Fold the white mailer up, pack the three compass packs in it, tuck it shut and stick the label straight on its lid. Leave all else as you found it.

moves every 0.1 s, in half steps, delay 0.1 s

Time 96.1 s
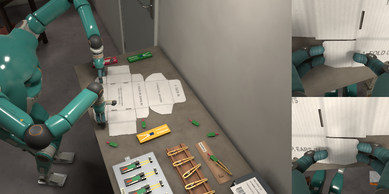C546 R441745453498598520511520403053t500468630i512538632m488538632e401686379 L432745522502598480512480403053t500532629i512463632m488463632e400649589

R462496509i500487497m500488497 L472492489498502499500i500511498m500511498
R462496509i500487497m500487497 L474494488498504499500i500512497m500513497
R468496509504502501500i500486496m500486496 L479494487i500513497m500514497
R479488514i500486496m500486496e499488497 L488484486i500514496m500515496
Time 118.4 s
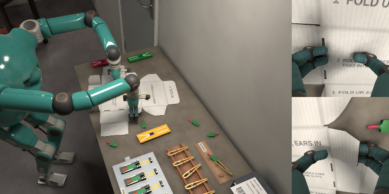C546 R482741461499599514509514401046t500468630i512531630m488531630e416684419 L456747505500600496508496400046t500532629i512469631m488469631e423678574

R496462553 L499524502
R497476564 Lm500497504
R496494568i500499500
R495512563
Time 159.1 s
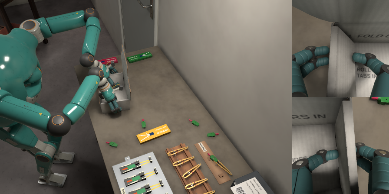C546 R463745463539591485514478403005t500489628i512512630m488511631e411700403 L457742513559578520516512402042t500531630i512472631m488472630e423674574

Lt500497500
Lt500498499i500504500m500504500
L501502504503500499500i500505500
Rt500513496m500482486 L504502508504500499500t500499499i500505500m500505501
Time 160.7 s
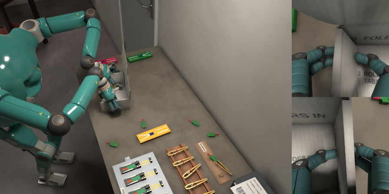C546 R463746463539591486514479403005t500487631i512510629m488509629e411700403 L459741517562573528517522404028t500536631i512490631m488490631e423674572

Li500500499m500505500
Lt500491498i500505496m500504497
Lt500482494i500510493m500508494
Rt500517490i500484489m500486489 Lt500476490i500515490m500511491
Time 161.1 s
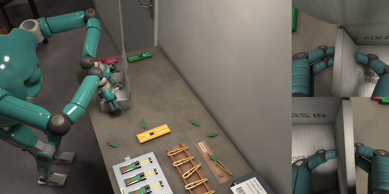C546 R463746463539591486514479403005t500487631i512510629m488509629e411700403 L459741517562573527517522404025t500535632i512492631m488494630e423674572

Lt500478491
Lm500511493
Lt500482491i500519492m500516494
hold
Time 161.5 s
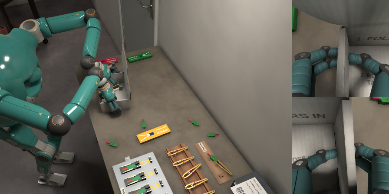C546 R463746463539591485514478403005t500487631i512510629m488509629e410700403 L459742517562573528517522404007t500522628i512497627m488500626e423674573

Lt500485492i500517493
Lt500483490i500516491
Lm500513492
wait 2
R502502501499498497500t500512493i500489493m500490493 L504504499501504503500t500484490i500514491m500511493
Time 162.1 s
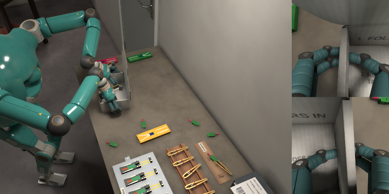C546 R463746463539591485514478403005t500487631i512510629m488509629e410700403 L458741518562573528517522404005t500522630i512499630m488502629e423674573

R504500501498498493500t500504498i500496498m500497498 L506504500t500487492i500512493m500509495
R511498499498496485500t500499500i500501500m500501500 L504504499502504501500t500489493i500510494m500508495
R518494497501492477500t500497500i500502500m500502500 Lt500490494i500509495m500507496
R523490495505492472500t500496500i500503499m500503500 Lt500491494m500506496
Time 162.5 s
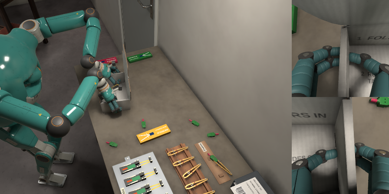C546 R464745463547587487515478404007t500486631i512512630m488510630e409701400 L459741518563573526515522404005t500523630i512499630m488503629e423674574

R525488495506490468500t500495500i500504499m500505500e489500467 L498506499t500491495m500504497
R521490494505490470500t500489500i500510501m500511501 L500508500t500491495m500504498
R518492495506492475500t500489500i500509501m500510501 L500512500i500508496m500503499
R511502497503496484500t500491499 L498516499t500492496
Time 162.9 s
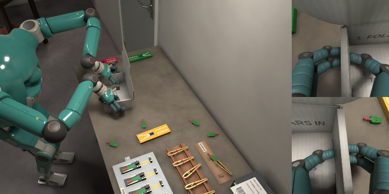C546 R469743462566575494517478404023t500478631i512518630m488517630e407702394 L459741518563573526515522404005t500524630i512499630m488503629e423674574

R505512497t500498498m500504500 L498520499
R503516499t500502499 L498524499m500502499
R503518499t500503499i500501500 L498528499
R503520497t500503500 L498532499i500507497m500503498
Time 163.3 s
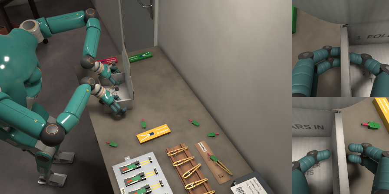C546 R470743461569572495517478404032t500474629i512522630m488523631e406703394 L459742517564573526515521403006t500524629i512499630m488503629e423675574

R503522497 L497532501
R503522497 L497532501
R503522497
hold
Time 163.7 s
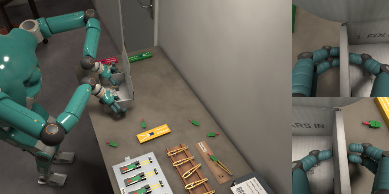C546 R470744461568573495517478404030t500476629i512523631m488523631e406703394 L460743517564573525515520403006t500523628i512498630m488502628e423676574

hold
hold
L499528504506502500500
L501526503508502496500
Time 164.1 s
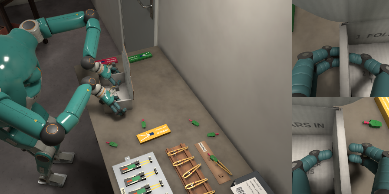C546 R470744461567574495517478404030t500476629i512523631m488523631e406703394 L460743517564573525515521403006t500523628i512498630m488502628e423676574

L503524503510502495500
L503522503511504493500
L503522503509502492500
L503524503
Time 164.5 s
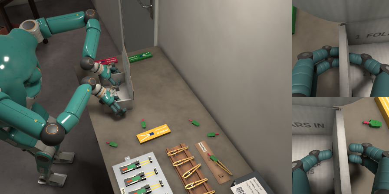C546 R470744461567574495517478404030t500476629i512523631m488523631e406703394 L460742517565571526514522404006t500523628i512498631m488502628e423676573

hold
hold
R505512497 L501516503507496498500
R505504497 L499510504508492500500
R505498497 L499508502510494501500
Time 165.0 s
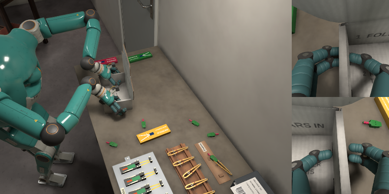C546 R470744461567574495517478404030t500476629i512523631m488523631e406703394 L459742517563572528516524404006t500524629i512499630m488502628e423676572

R503494497 L500506500512496502500
L500510500510498501500
L500518500
L501524503505500497500
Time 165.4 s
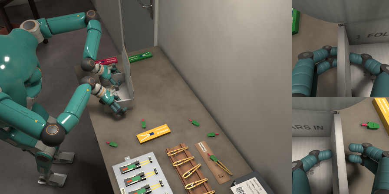C546 R471742461569572495517478404030t500476629i512523631m488523631e406703393 L459742517563571532517527405006t500524629i512499631m488502629e424676570

L501528503506500495500
R502502501 Le506510481
L501528503
hold
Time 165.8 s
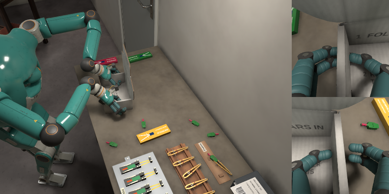C546 R470742461569572495517478404030t500476629i512523631m488523631e406703393 L460742517563571531517527405006t500524629i512498631m488502628e424675570

hold
hold
L499520502505498497500t500496499i500504498m500502499
L500514500504498499500t500501500i500501500m500501500
L501506498503498499500t500502500i500499500m500499500
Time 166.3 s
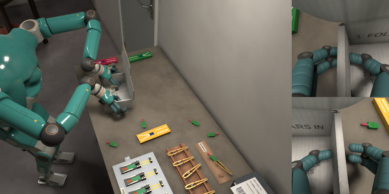C546 R470743461569572495517478404030t500476629i512523631m488523631e406703393 L459742517562572531517526405007t500524629i512498630m488502629e424675570

L501500496498498499500t500503500i500497500m500497500
L502498494496498501500t500504500i500496500m500496500
L500496494494498500500t500506500i500487500m500487501
L499496496t500507500i500481500m500482501
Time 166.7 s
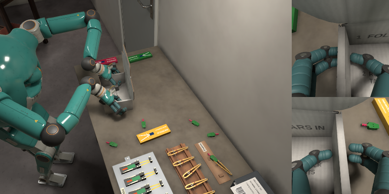C546 R471742461569572495517478404030t500476629i512523631m488523631e406703393 L460742516561574529518523404016t500528629i512493631m488497629e424675571

Lt500502500m500481501
Lt500497501m500486501
Lt500493501
hold
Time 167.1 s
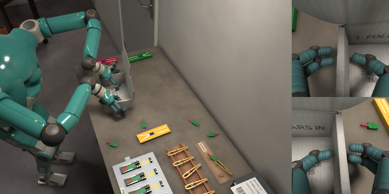C546 R471742461569572495517478404030t500476629i512523631m488523631e406703393 L459741516561573529519523404033t500528629i512477631m488479630e424675571

Lt500496500
L500502500
L501506498
L501512498498500499500
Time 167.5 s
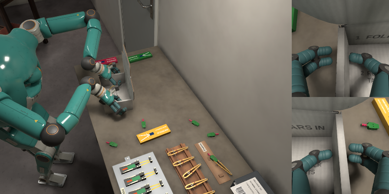C546 R471742461569572495517478404030t500476629i512523631m488523631e406703393 L460742516561573529519523404030t500524629i512477631m488478630e424675571

L501516498
L500516500
L498520499
L499522502
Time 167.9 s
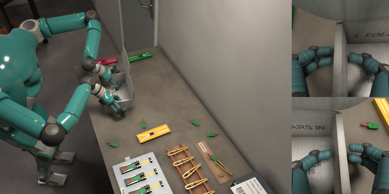C546 R470742461569572495517478404030t500476629i512523631m488523631e406703393 L459743515561574528518521404030t500524629i512477631m488478630e424676571

L499524504
hold
hold
hold
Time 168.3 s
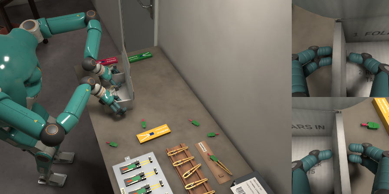C546 R470743461569572495517478404030t500476629i512523631m488523631e406703393 L459744515559576527518520404030t500524629i512477631m488478630e424676571

hold
Rt500492500i500508500m500508500 L503512505t500508500i500492500m500491500
R503498499 L503506505
R503496499 L503498505m500493500
R502494501 L501492503
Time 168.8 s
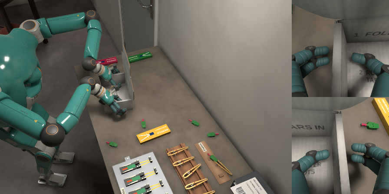C546 R471742461569572495517478404043t500469629i512530631m488530631e406703393 L459744515560575528518521404044t500531629i512470631m488470630e424676571

R500494500 L501488503
R499490502502500501500e503488499 L500482500
R498470506508496507500e503478490 L496464492492500500500
R496450507516494516500e501470484 L492446487479498506500
